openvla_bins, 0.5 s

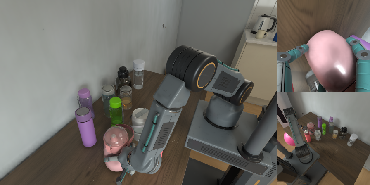R -77 297 737, -40 33 85, -46 -88 13, 112, tips 0 -50 148, 65 29 149, -65 29 149. Camera 1477, 2 -82 -57

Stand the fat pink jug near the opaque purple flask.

128 132 131 129 128 128 174 128 128 128 128 128 128 128 128 128
